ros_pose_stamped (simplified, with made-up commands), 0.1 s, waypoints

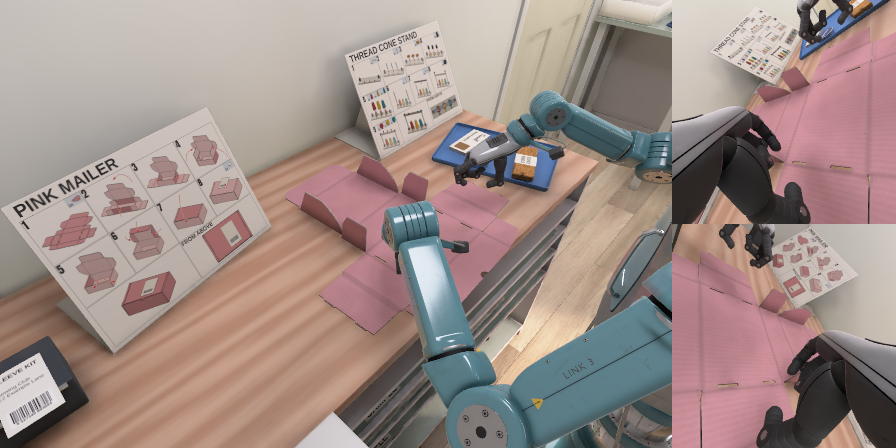R 483 -134 83, 8 7 -99, 70 70 11, 29, tips 17 17 107, 16 77 107, 6 44 74. L 486 167 85, 8 -8 -99, -70 70 -11, 28, tips 16 -17 107, 16 -77 107, 6 -44 74. Base. Camera 157 703 698, 51 -56 -65, -74 -67 0
right_pose: {position: {x: 0.4828, y: -0.1339, z: 0.0830}, orientation: {x: 0.382, y: 0.923, z: 0.049, w: 0.024}}
right_gripper: {position: 0.0291}
right_thumb: {thumb_x: 0.0166, thumb_y: 0.0165, thumb_z: 0.1067}
right_index: {index_x: 0.0161, index_y: 0.0773, index_z: 0.1073}
right_middle: {middle_x: 0.0064, middle_y: 0.0439, middle_z: 0.0739}
left_pose: {position: {x: 0.4858, y: 0.1666, z: 0.0846}, orientation: {x: -0.383, y: 0.922, z: -0.051, w: 0.023}}
left_gripper: {position: 0.0284}
left_thumb: {thumb_x: 0.0157, thumb_y: -0.0170, thumb_z: 0.1068}
left_index: {index_x: 0.0162, index_y: -0.0772, index_z: 0.1075}
left_middle: {middle_x: 0.0064, middle_y: -0.0437, middle_z: 0.0739}
base: {forward: 0.0000, left: 0.0000, turn_left: 0.000}

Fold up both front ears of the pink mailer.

right_pose: {position: {x: 0.4344, y: -0.1617, z: 0.0047}, orientation: {x: 0.379, y: 0.924, z: 0.046, w: 0.023}}
right_gripper: {position: 0.0297}
right_thumb: {thumb_x: 0.0167, thumb_y: 0.0165, thumb_z: 0.1067}
right_index: {index_x: 0.0157, index_y: 0.0771, index_z: 0.1075}
right_middle: {middle_x: 0.0056, middle_y: 0.0439, middle_z: 0.0740}
left_pose: {position: {x: 0.4361, y: 0.1995, z: 0.0058}, orientation: {x: -0.381, y: 0.923, z: -0.047, w: 0.019}}
left_gripper: {position: 0.0287}
left_thumb: {thumb_x: 0.0157, thumb_y: -0.0171, thumb_z: 0.1068}
left_index: {index_x: 0.0162, index_y: -0.0775, index_z: 0.1082}
left_middle: {middle_x: 0.0064, middle_y: -0.0437, middle_z: 0.0745}
base: {forward: -0.0003, left: 0.0000, turn_left: 0.000}
